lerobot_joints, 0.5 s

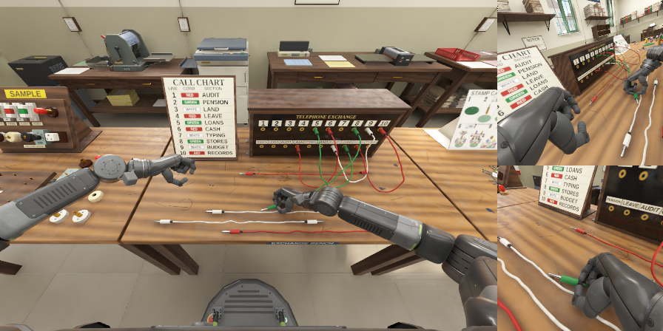R joints 40 52 -69 105 53 -31 47, 419 -111 -3, -15 49 -86, 96 28 0, 0, tips 18 35 107, 19 57 108, 6 43 74, -10 40 66, -22 39 60. L joints 45 69 -57 106 116 -32 -25, 452 207 149, 1 -52 -85, -76 55 -35, 7, tips 18 -31 106, 18 -63 108, 6 -43 74, -10 -40 66, -22 -39 59. Torso joints 319. Base. Head 0 46. Camera 81 1 611, 68 0 -73, 0 -100 0
{"right_j1.pos": 39.7, "right_j2.pos": 51.6, "right_j3.pos": -69.3, "right_j4.pos": 105.4, "right_j5.pos": 53.1, "right_j6.pos": -31.3, "right_j7.pos": 47.1, "right_grip.pos": 0, "right_thumb_x.pos": 18.1, "right_thumb_y.pos": 34.7, "right_thumb_z.pos": 107.0, "right_index_x.pos": 18.7, "right_index_y.pos": 56.8, "right_index_z.pos": 108.5, "right_middle_x.pos": 6.5, "right_middle_y.pos": 43.2, "right_middle_z.pos": 74.4, "right_ring_x.pos": -9.9, "right_ring_y.pos": 39.9, "right_ring_z.pos": 66.3, "right_little_x.pos": -21.6, "right_little_y.pos": 38.8, "right_little_z.pos": 59.9, "left_j1.pos": 45.2, "left_j2.pos": 68.9, "left_j3.pos": -56.7, "left_j4.pos": 105.6, "left_j5.pos": 116.4, "left_j6.pos": -32.4, "left_j7.pos": -25.0, "left_grip.pos": 7, "left_thumb_x.pos": 17.6, "left_thumb_y.pos": -31.0, "left_thumb_z.pos": 106.5, "left_index_x.pos": 17.8, "left_index_y.pos": -62.8, "left_index_z.pos": 107.7, "left_middle_x.pos": 6.5, "left_middle_y.pos": -43.0, "left_middle_z.pos": 73.9, "left_ring_x.pos": -10.0, "left_ring_y.pos": -40.3, "left_ring_z.pos": 65.9, "left_little_x.pos": -21.6, "left_little_y.pos": -39.3, "left_little_z.pos": 59.3, "t1.pos": 319.4, "forward.pos": 0.0, "left.pos": 0.0, "turn_left.pos": 0.0, "pan.pos": 0.1, "tilt.pos": 45.8}

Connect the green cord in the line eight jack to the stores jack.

{"right_j1.pos": 40.1, "right_j2.pos": 52.0, "right_j3.pos": -68.7, "right_j4.pos": 106.7, "right_j5.pos": 53.0, "right_j6.pos": -32.5, "right_j7.pos": 47.8, "right_grip.pos": 0, "right_thumb_x.pos": 18.3, "right_thumb_y.pos": 41.9, "right_thumb_z.pos": 103.0, "right_index_x.pos": 20.1, "right_index_y.pos": 49.9, "right_index_z.pos": 104.5, "right_middle_x.pos": 6.5, "right_middle_y.pos": 43.3, "right_middle_z.pos": 68.8, "right_ring_x.pos": -9.8, "right_ring_y.pos": 39.9, "right_ring_z.pos": 60.9, "right_little_x.pos": -20.9, "right_little_y.pos": 39.3, "right_little_z.pos": 54.9, "left_j1.pos": 45.3, "left_j2.pos": 68.9, "left_j3.pos": -56.7, "left_j4.pos": 105.6, "left_j5.pos": 116.4, "left_j6.pos": -32.4, "left_j7.pos": -25.0, "left_grip.pos": 8, "left_thumb_x.pos": 17.6, "left_thumb_y.pos": -31.1, "left_thumb_z.pos": 106.5, "left_index_x.pos": 17.8, "left_index_y.pos": -62.6, "left_index_z.pos": 107.7, "left_middle_x.pos": 5.7, "left_middle_y.pos": -43.0, "left_middle_z.pos": 73.5, "left_ring_x.pos": -10.1, "left_ring_y.pos": -40.3, "left_ring_z.pos": 65.8, "left_little_x.pos": -21.4, "left_little_y.pos": -39.4, "left_little_z.pos": 59.2, "t1.pos": 319.3, "forward.pos": 0.1, "left.pos": 0.0, "turn_left.pos": 0.0, "pan.pos": 0.1, "tilt.pos": 45.8}
